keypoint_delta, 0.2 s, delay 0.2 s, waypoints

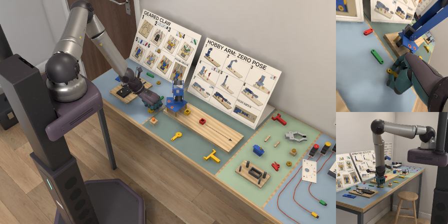R -113 1252 1247, 0 100 0, 96 0 -28, 1, tips 18 34 106, 19 57 107, 7 43 68, -10 40 61, -21 40 55. Base. Camera 1248, -2 72 70, 100 3 0

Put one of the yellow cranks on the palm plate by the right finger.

R501475500503499500495499502t500504498i501496498m500500497r500501496l500500498 B500501500
